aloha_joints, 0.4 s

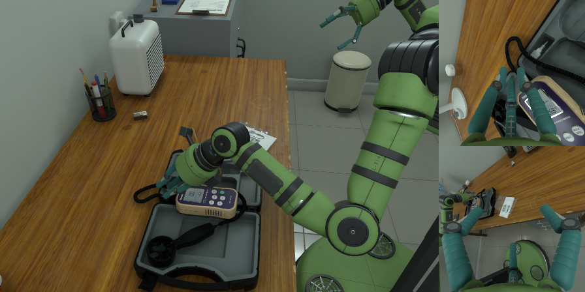R joints 31 38 -16 129 -103 76 -6, 454 -69 270, 36 78 -51, 88 -46 -8, 102. L joints -21 34 37 116 -158 74 0, 373 575 74, 49 45 -74, 31 -89 -33, 22. Torso joints 690. Camera -156 820 688, 60 -46 -65, -61 -79 -1
[-0.375, 0.594, 0.640, 2.028, -2.752, 1.293, -0.007, 0.21, 0.534, 0.660, -0.279, 2.249, -1.794, 1.322, -0.096, 1.00, 0.690]

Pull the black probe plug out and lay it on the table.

[-0.374, 0.572, 0.613, 1.981, -2.779, 1.231, -0.012, 0.21, 0.534, 0.659, -0.279, 2.248, -1.794, 1.322, -0.097, 1.00, 0.690]
